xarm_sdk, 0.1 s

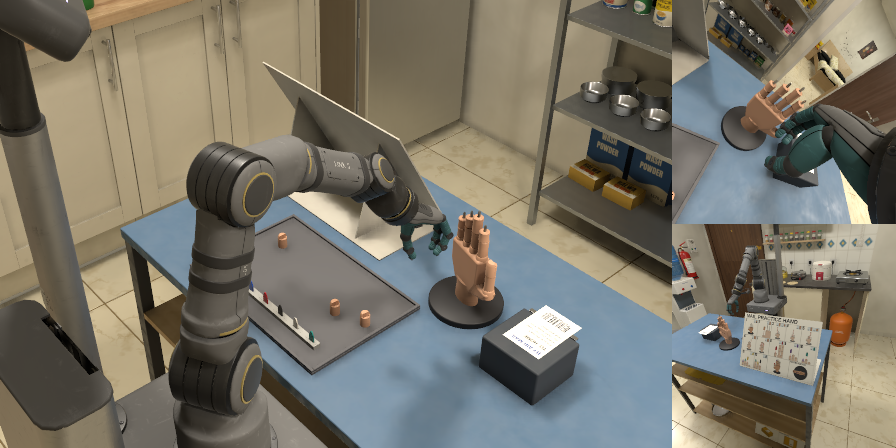R 513 61 188, 4 -1 -100, 95 -30 4, 28, tips 13 19 104, 20 59 105, 5 60 105. Base. Camera -356 -737 1111, 52 61 -59, 76 -65 0
arm.set_servo_cartesian([512.9, 60.7, 188.2, 177.8, 0.0, 72.8])
arm.set_gripper_position(296)
arm.move_thumb(13.1, 18.8, 104.1)
arm.move_index(20.3, 59.2, 105.0)
arm.move_middle(5.2, 59.7, 105.4)
base.move(0.0, 0.0, 0.0)

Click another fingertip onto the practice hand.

arm.set_servo_cartesian([484.1, 130.2, 182.0, 178.5, 0.2, 84.8])
arm.set_gripper_position(293)
arm.move_thumb(13.3, 18.0, 104.1)
arm.move_index(20.3, 59.3, 105.0)
arm.move_middle(5.3, 59.7, 105.3)
base.move(0.1, 0.0, 0.0)
